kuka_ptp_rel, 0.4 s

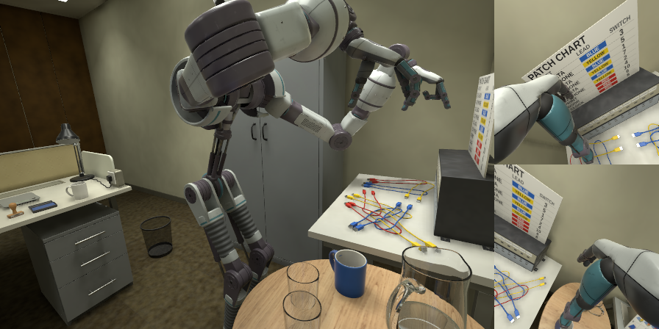R joints 114 39 -71 127 66 -102 81, 599 -38 1234, 1 0 -100, 100 0 1, 119, tips 21 -14 152, 30 130 154, 6 130 154. L joints 63 38 6 109 41 -112 8, 694 456 1190, 1 0 -100, -100 0 -1, 85, tips 21 14 152, 21 -130 153, 8 -54 93. Torso joints 493. Base. Camera 718 -814 1251, -59 77 -24, 80 59 -7

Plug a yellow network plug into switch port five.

R: PTP_REL {A1 -0.10, A2 0.28, A3 0.05, A4 -0.13, A5 -0.02, A6 0.25, A7 -0.31}
L: PTP_REL {A1 -14.59, A2 0.31, A3 9.38, A4 0.44, A5 8.86, A6 9.47, A7 2.48}
L: GRIP(80.8)
L: SET_thumb({thumb_x 0.1, thumb_y -3.7, thumb_z 0.9})
L: SET_index({index_x 0.1, index_y 4.1, index_z 0.8})
